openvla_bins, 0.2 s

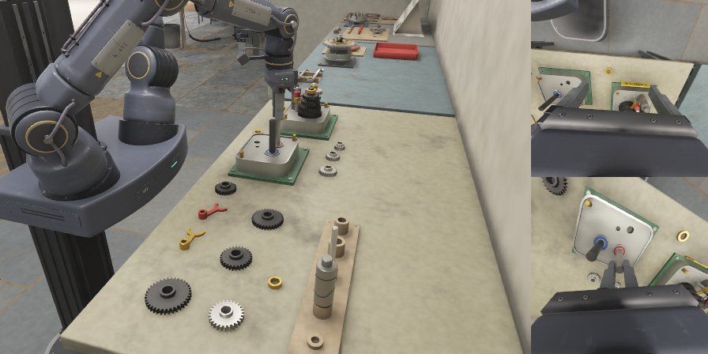R 32 -162 1060, 0 87 49, -23 -48 85, 14. L -45 -346 1212, 0 87 49, 29 -47 84, 110. Base. Camera 1358, 0 -87 -49

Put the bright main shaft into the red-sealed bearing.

128 131 130 128 128 128 0 128 128 128 128 128 128 255 128 128 128
